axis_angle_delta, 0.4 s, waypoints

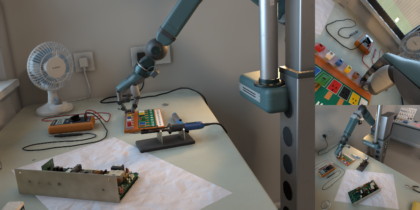R 192 587 32, 5 1 -100, 18 98 2, 1, tips 15 34 124, 16 57 125, 7 44 68. Base. Camera -1140 653 417, 95 -12 -27, -15 -98 -9

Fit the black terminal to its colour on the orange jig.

position: 0.0 -0.1 0.6; gripper: 0.0; thumb: 0.1 1.4 -0.5; index: 0.2 -1.4 -0.5; middle: 0.0 0.0 -0.3
base: 0.0 0.0 0.0
